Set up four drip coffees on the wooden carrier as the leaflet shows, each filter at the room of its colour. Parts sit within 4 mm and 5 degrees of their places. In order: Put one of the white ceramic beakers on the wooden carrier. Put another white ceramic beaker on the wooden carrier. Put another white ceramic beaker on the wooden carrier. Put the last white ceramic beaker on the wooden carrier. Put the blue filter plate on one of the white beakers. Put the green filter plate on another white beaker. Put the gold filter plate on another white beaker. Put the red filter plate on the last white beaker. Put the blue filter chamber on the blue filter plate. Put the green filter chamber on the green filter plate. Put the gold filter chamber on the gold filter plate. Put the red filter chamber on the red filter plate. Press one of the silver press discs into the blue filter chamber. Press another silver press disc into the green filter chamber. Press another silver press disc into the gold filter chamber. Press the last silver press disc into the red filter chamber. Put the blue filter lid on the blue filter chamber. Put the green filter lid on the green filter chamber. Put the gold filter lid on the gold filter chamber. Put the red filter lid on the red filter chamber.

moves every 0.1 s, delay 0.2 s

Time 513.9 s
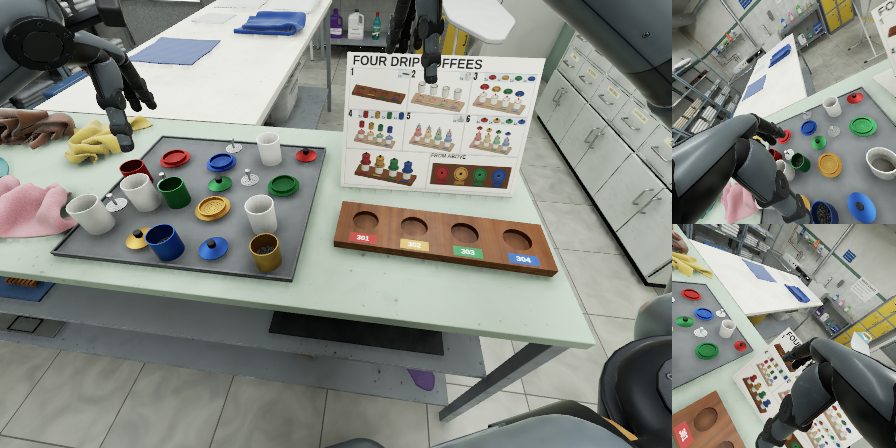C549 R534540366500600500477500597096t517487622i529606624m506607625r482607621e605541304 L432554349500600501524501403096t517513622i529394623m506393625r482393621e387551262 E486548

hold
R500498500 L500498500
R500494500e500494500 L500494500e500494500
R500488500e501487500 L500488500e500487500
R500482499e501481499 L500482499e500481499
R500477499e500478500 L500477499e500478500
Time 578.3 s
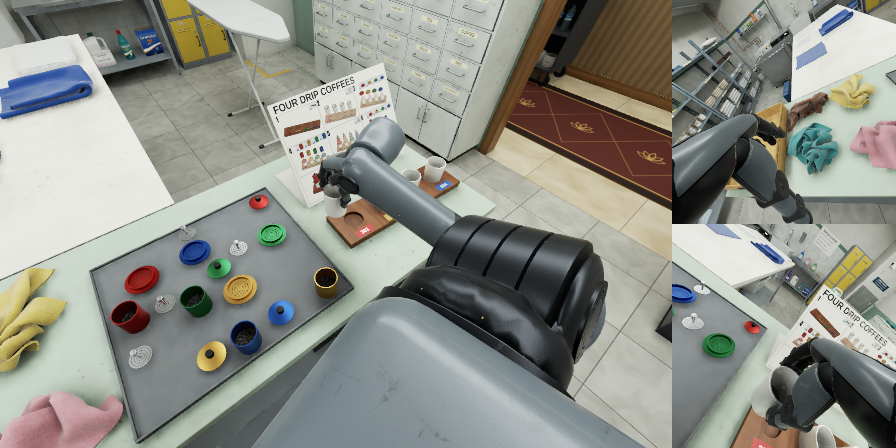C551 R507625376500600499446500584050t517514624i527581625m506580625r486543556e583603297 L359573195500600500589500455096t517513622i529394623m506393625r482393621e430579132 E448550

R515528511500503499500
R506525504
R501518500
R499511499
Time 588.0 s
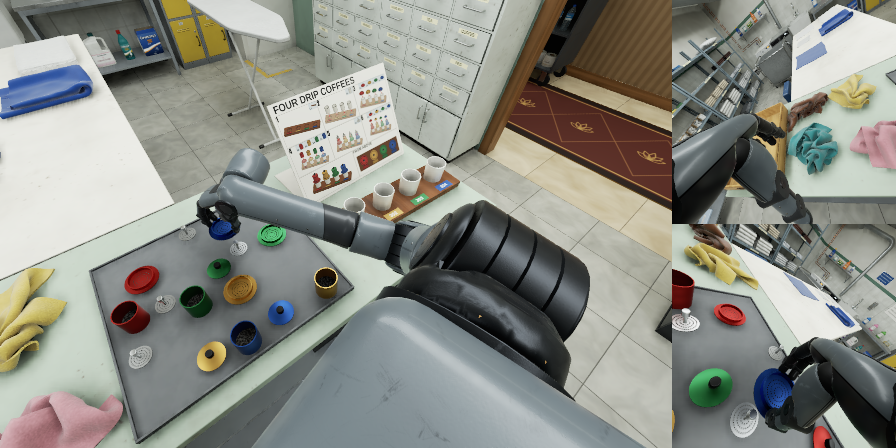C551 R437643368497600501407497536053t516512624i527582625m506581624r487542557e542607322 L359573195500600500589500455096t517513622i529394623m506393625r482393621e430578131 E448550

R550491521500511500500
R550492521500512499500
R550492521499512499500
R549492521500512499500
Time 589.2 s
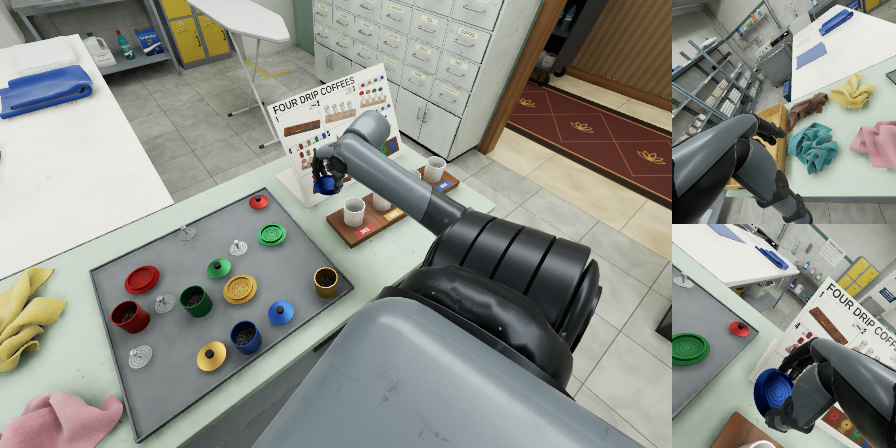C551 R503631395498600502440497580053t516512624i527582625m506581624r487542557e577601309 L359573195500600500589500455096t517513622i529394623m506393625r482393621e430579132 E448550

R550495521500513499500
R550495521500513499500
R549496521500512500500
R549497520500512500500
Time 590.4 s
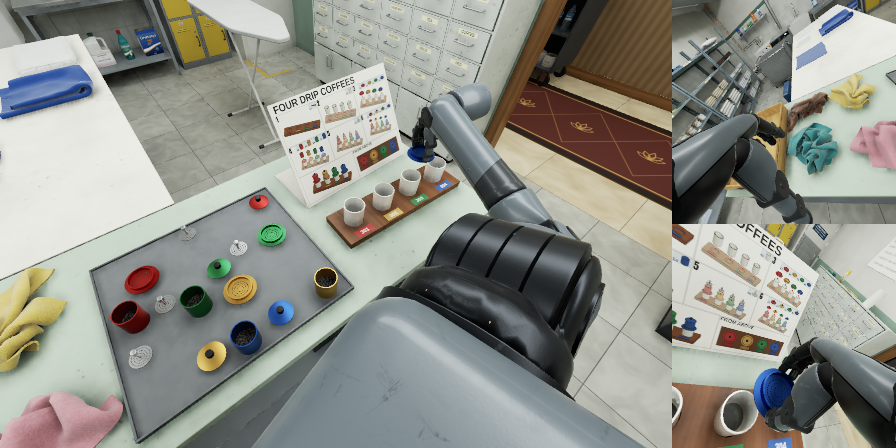C551 R568627423499600501488498599053t516512624i527582625m506581624r487542557e584593310 L359573195500600500589500455096t517513622i529394623m506393625r482393621e430579132 E448550

R516512507
R505514502
R499512499500500499500
R499507499
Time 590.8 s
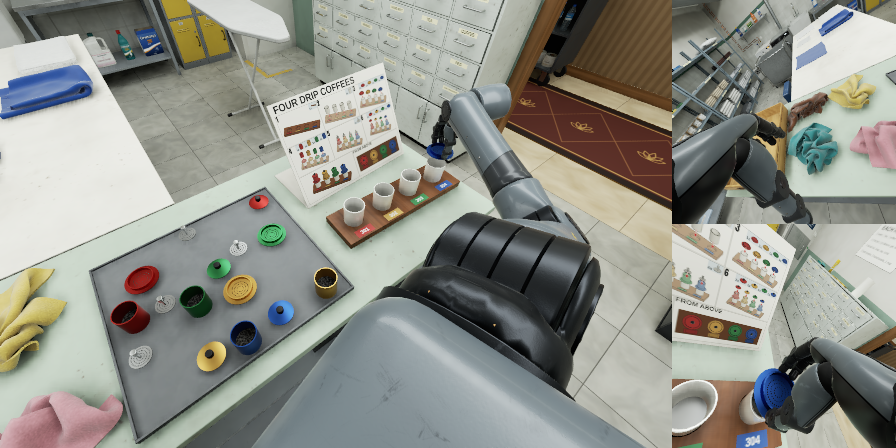C551 R582630429499600502494498600053t516512624i527582625m506581624r487542557e583591314 L359573195500600500589500455096t517513622i529394623m506393625r482393621e430579131 E448550

R500503500
R500502500
hold
R500500500
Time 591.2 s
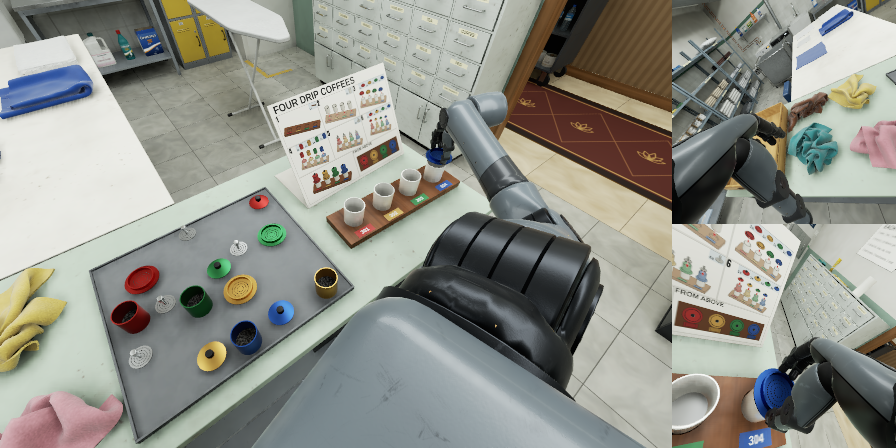C551 R582634429500600502494498600053t516512624i527582625m506581624r487542557e583592314 L359573195500600500589500455096t517513622i529394623m506393625r482393621e430579132 E448550

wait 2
R499503501
R498507501
R499508501
R499507500
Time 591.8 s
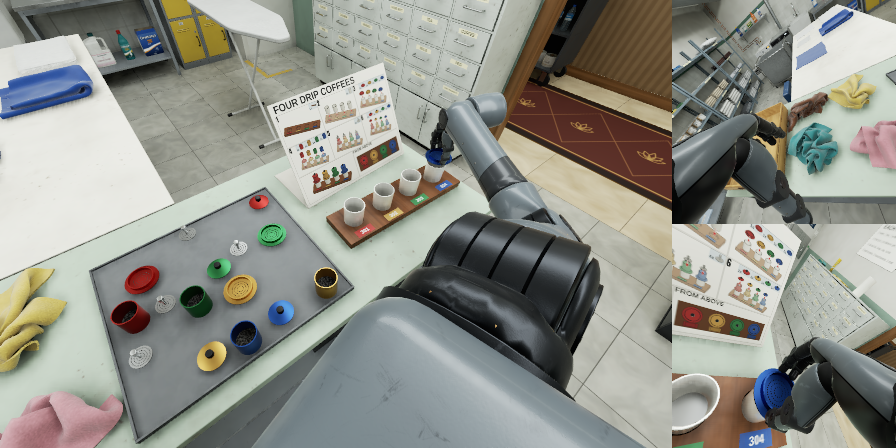C551 R582635429500600502494498600053t516512624i527582625m506581624r487542557e582592314 L359573195500600500589500455096t517513622i529394623m506393625r482393621e430579132 E448550

R499506500
R500505500
R500504500
hold
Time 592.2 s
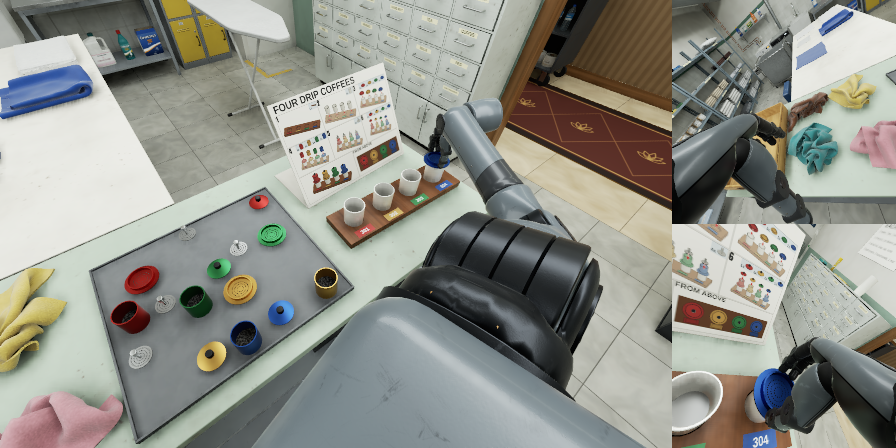C551 R581638429500600502494498600053t516512624i527582625m506581624r487542557e581593314 L359573195500600500589500455096t517513622i529394623m506393625r482393621e430578131 E448550

R500502500
hold
hold
R500500500t501510499i500496499m500496499
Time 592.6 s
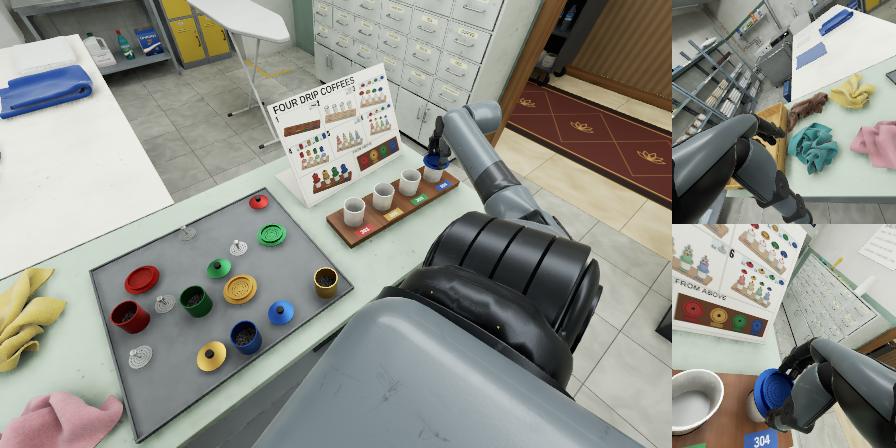C551 R581639429500600502494498600053t516512624i527582625m506581624r487542557e581593314 L359573195500600500589500455096t517513622i529394623m506393625r482393621e430579132 E448550

R500499500t500503500i500498500m500499500
Rt500499500i500501500m500501500
Rt500499500i500501500m500501500
Rt500498500i500502500m500502500
Rt500498500i500503500m500503500
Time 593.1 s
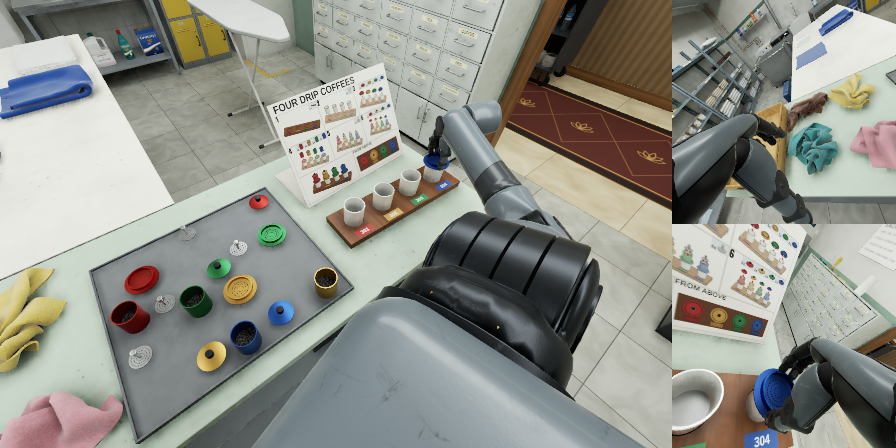C551 R581639429500600502494498600056t516510624i527583625m506582624r487542557e581593314 L359573195500600500589500455096t517513622i529394623m506393625r482393621e430579131 E448550

Rt500497500i500503500m500503500
R500499500r500499502
R500494500r500499505
R500488500t501502500i500498500m500498500r500498510
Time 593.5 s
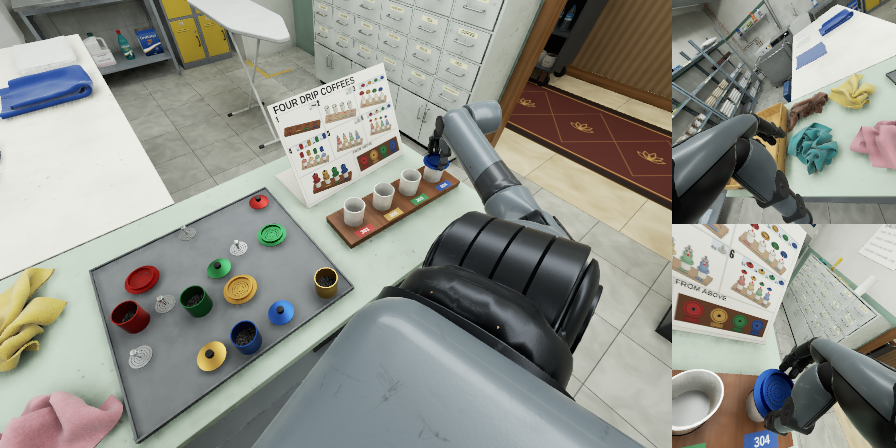C551 R581639429500600502494498600061t516508624i527586625m506585624r487542557e581593314 L359573195500600500589500455096t517513622i529394623m506393625r482393621e430579132 E448550

R495483497t501503500i500499500m500498500r500499508
R487480493500498500500t501507500i500497500m500497500r500500503
R476483488500497500500t500501500i500500499m500499500r500500501
R466488484500496500500t500505500i500497500m500497500
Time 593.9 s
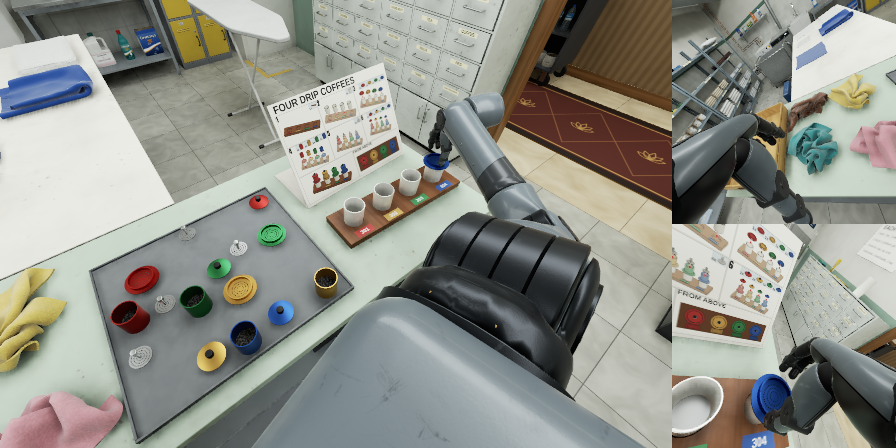C551 R579633428500600503494497600059t517509624i527585625m506584624r487540566e582592314 L359573195500600500589500455096t517513622i529394623m506393625r482393621e430579131 E448550

R458493480499494500500t500498500i500499500m500501500r500500501
R454497479499492500500m500501500
R453500478500491500500i500501500
R453502478500491500500
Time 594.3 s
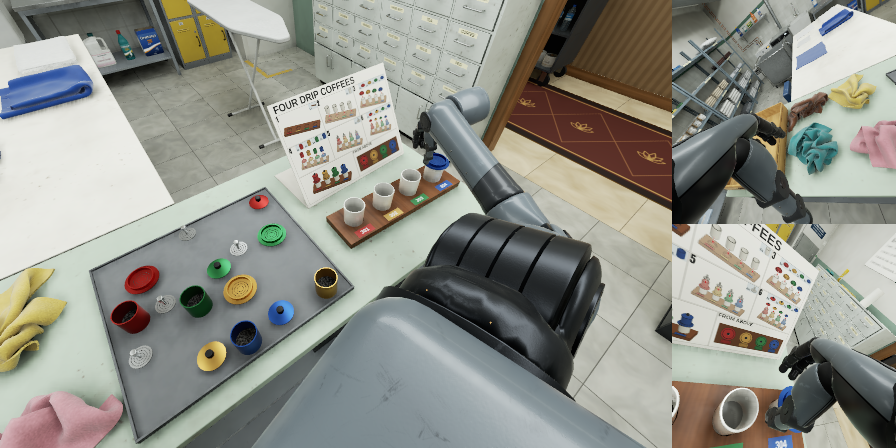C551 R564628421500600502486498599055t517512624i527583625m506583624r487540566e584595309 L359573195500600500589500455096t517513622i529394623m506393625r482393621e430578132 E448550

R453503478500491501500e499505493
R453503478499490501500
R453504478499489500500
R453504479500489500500
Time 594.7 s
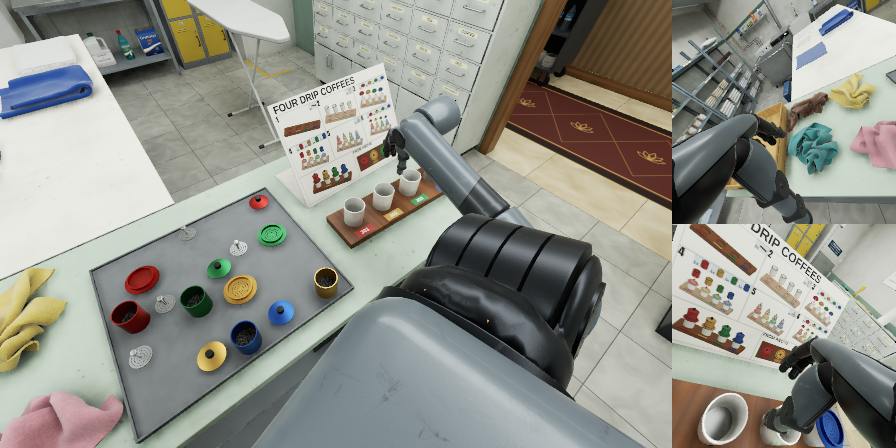C551 R543630411500600503473497596057t517510624i527584625m506584624r487540567e583599305 L359573195500600500589500455096t517513622i529394623m506393625r482393621e430579132 E448550

R453504479500489501500
R453505478500489501500
R453506478500489500500
R453507478500489500500
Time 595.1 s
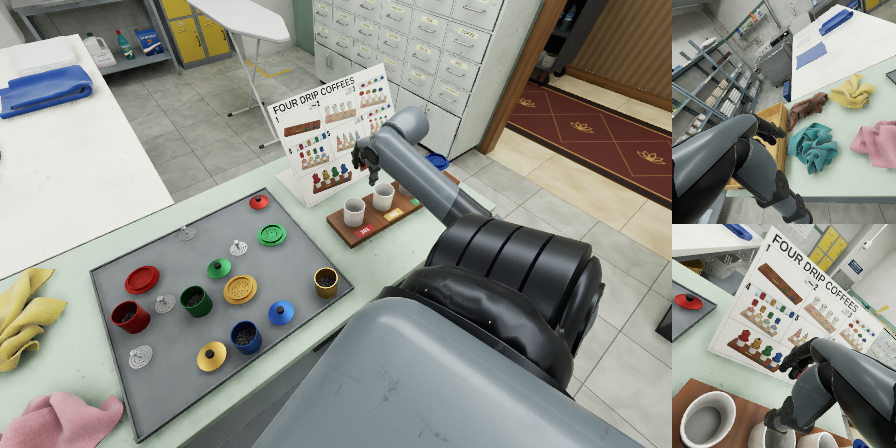C551 R522632401499600502457498590057t517510624i527584625m506584624r487540567e581601304 L359573195500600500589500455096t517513622i529394623m506393625r482393621e430579131 E448550

R453507478499489501500
R453507479499489501500
R453508479500489500500
R453509478500490500500
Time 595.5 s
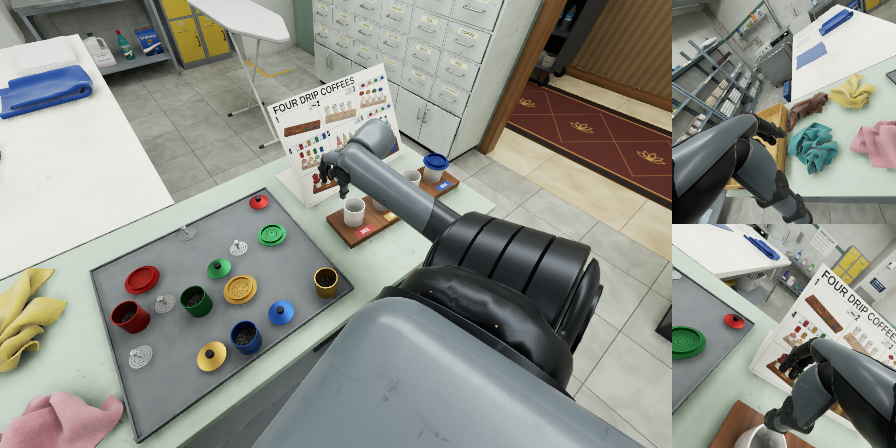C551 R502635391499600502443498582057t517510624i527584625m506584624r487540567e577604305 L359573195500600500589500455096t517513622i529394623m506393625r482393621e430579132 E448550

R453509478500491501500
R454509478500492501500
R454511478500493500500
R455512479500493500500
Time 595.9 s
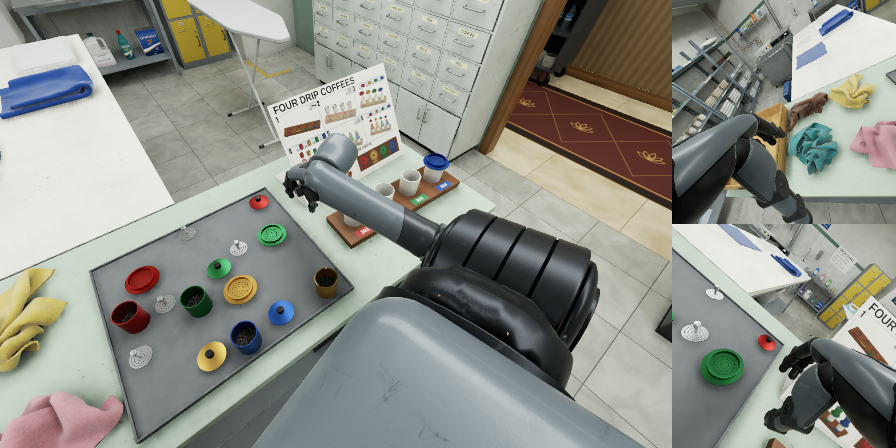C551 R481639382499600502431498573057t517510624i527584625m506584624r487540567e569607309 L359573195500600500589500455096t517513622i529394623m506393625r482393621e430579132 E448550

R463513483500495501500
R473514487500497501500
R486512493
R496509498
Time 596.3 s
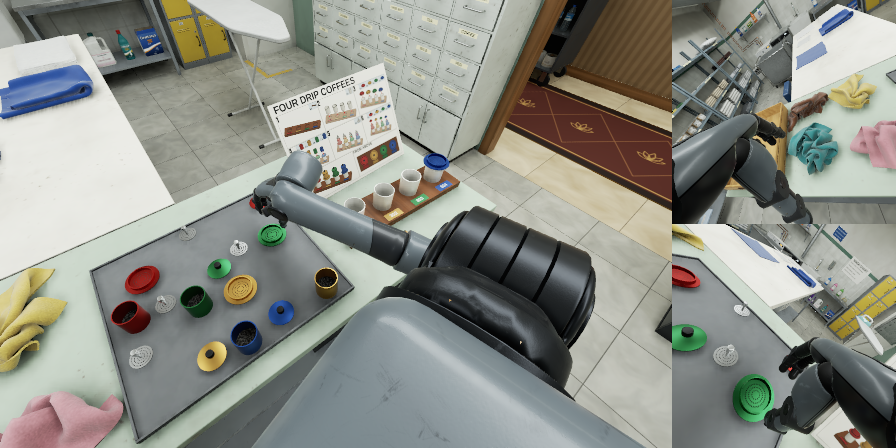C551 R464645373499600502425498567057t517510624i527584625m506584624r487540567e559610311 L359573195500600500589500455096t517513622i529394623m506393625r482393621e430579131 E448550

R501505500
R501503500
hold
hold
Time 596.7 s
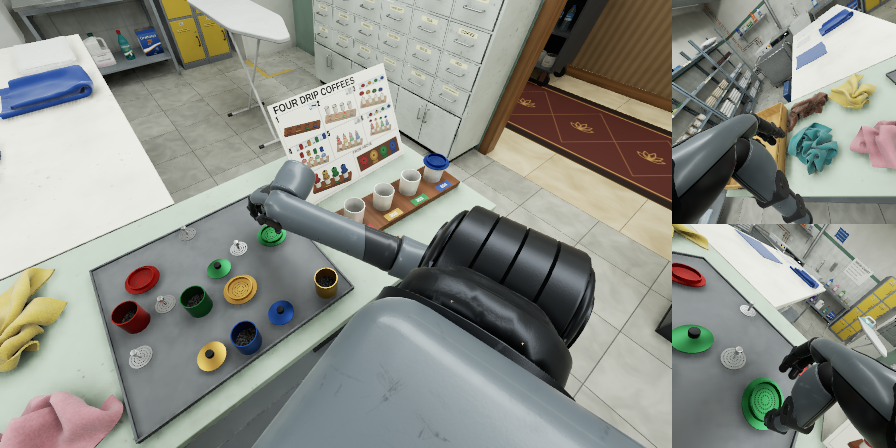C551 R461648372498600502425498566057t517510624i527584625m506584624r487540567e557612310 L359573195500600500589500455096t517513622i529394623m506393625r482393621e430579132 E448550

hold
R501507499
R501514498
R501517498
R500516499
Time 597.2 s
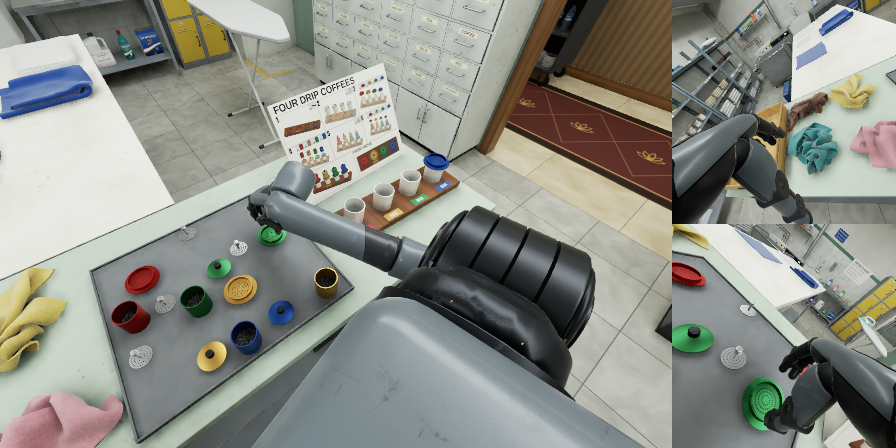C551 R461649372498600502425498566057t517510624i527584625m506584624r487540567e557612310 L359573195500600500589500455096t517513622i529394623m506393625r482393621e430579132 E448550

R500513500
R500510500
R500507500
R501504500
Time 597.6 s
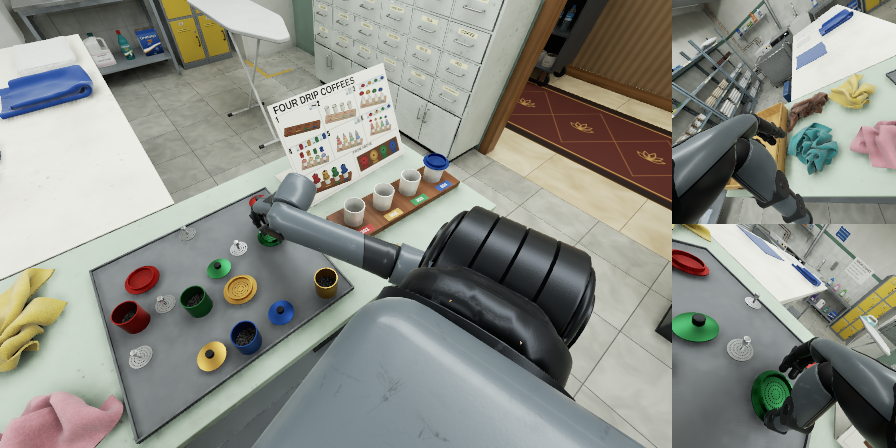C551 R461656372498600502425498566057t517510624i527584625m506584624r487540567e557613308 L359573195500600500589500455096t517513622i529394623m506393625r482393621e430579132 E448550

R501503500
Rt500503500i500497500m500497500
Rt500505500i500495500m500495500
hold
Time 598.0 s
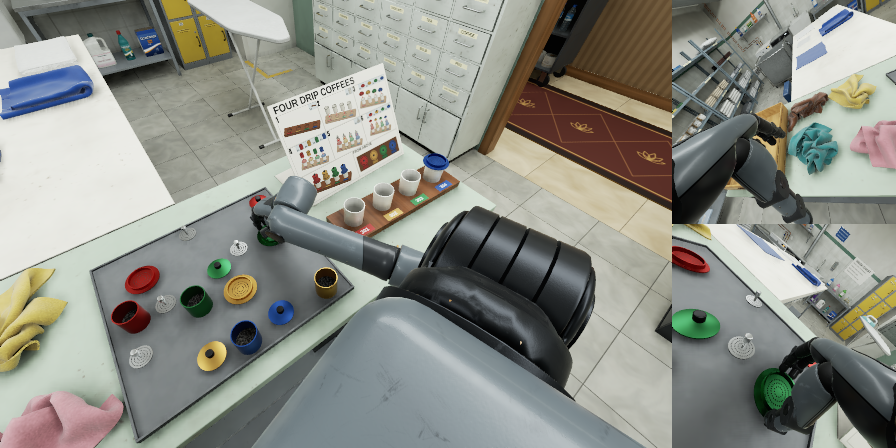C551 R461657372498600502425497566057t517510624i527583625m506583624r487540567e556613308 L359573195500600500589500455096t517513622i529394623m506393625r482393621e430579132 E448550

Rt500501500i500499500m500500501
Rt500506500i500498500m500499500r500500499
Rt501510500i500496500m500497500r500500497
Rt501513499i500494500m500495499
Rr500500497
Rt501512499i499493499m500494499r500500497
Rt501512499r500500497
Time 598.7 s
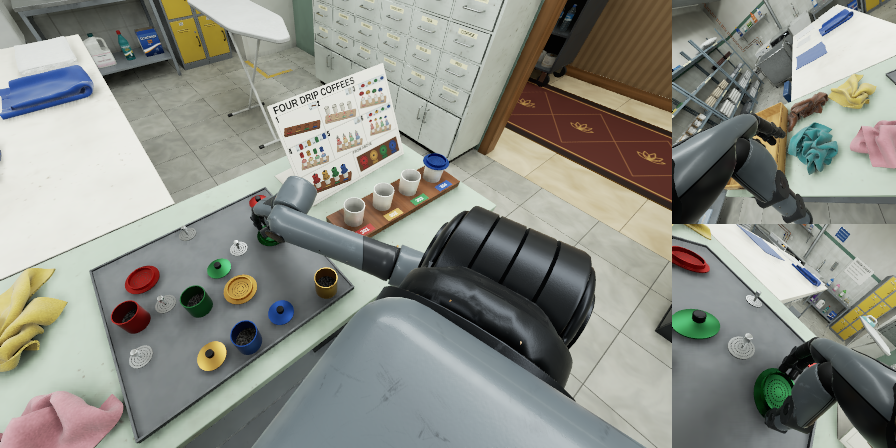C551 R461657372498600502425497566054t517512624i527582625m506582624r487540564e556613308 L359573195500600500589500455096t517513622i529394623m506393625r482393621e430579132 E448550

Rr500500497
hold
R501499500r500501497
R502494500
R506488503
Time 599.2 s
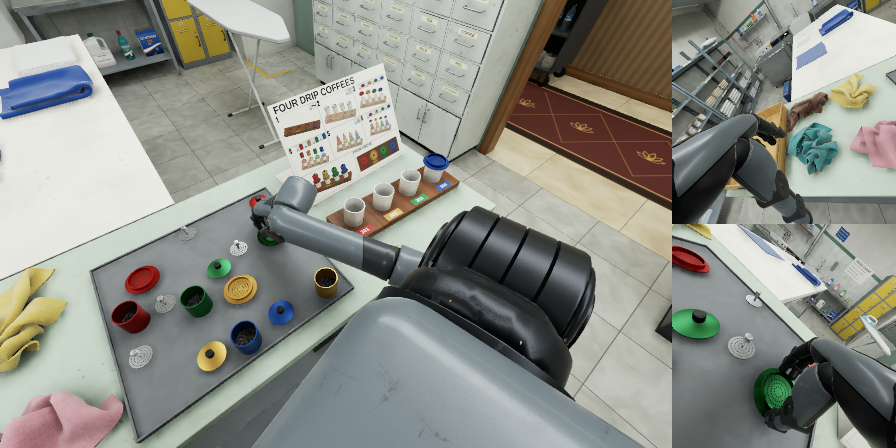C551 R461657372498600502425497566054t517512624i527582624m506582624r487540560e556613308 L359573195500600500589500455096t517513622i529394623m506393625r482393621e430579132 E448550

R513483506500501500500r500501498
R523480510500503500500
R532478513500505500500
R539477516500506500500
